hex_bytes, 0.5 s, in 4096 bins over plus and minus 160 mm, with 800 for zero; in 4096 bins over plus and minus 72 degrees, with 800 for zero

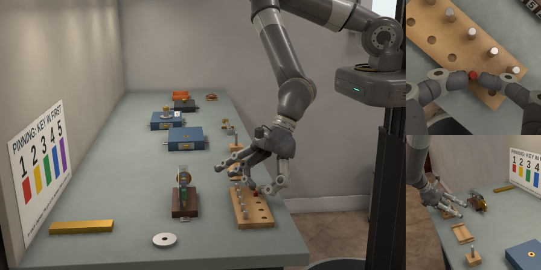R 128 473 1015, -42 86 -30, -65 -6 75, 13, tips 0 -19 158, 30 124 157, 0 17 160, -30 124 157. Base. Camera 504, -1 30 95, 100 3 0

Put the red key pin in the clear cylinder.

7ED7F5820800800800FA48008428008008008008007BF801800800800800800800
